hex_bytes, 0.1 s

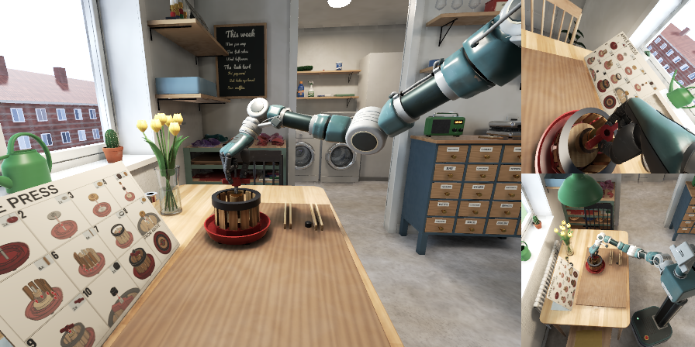R -76 197 728, -1 100 -1, -80 -1 -61, 11, tips 14 28 124, 16 65 125, 7 45 63, -10 43 56, -22 42 51. Base. Camera 1136, 0 24 97, 100 1 0

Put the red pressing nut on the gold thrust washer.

7FF80384B800800800FFF80C800800800800800800800800800800800800800800800800800
